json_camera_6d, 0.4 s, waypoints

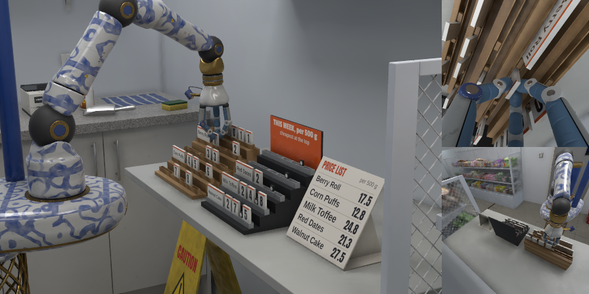R -12 -38 1980, 7 96 27, 89 -18 41, 4, tips 0 -13 146, 6 5 147, -8 5 145. Base. Camera 571, -2 -97 -24
{"arm": {"position": [-0.012, -0.038, 1.980], "rotation": [-0.446, -0.211, 0.870, 0.893, -0.178, 0.414], "gripper": 0.004, "thumb": [0.000, -0.013, 0.146], "index": [0.006, 0.005, 0.147], "middle": [-0.008, 0.005, 0.145]}, "base": [0.000, 0.000, 0.000]}

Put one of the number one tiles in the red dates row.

{"arm": {"position": [-0.012, -0.058, 1.972], "rotation": [-0.446, -0.211, 0.870, 0.893, -0.179, 0.414], "gripper": 0.036, "thumb": [0.000, 0.018, 0.125], "index": [-0.027, -0.016, 0.113], "middle": [0.025, -0.014, 0.114]}, "base": [0.000, 0.000, 0.000]}
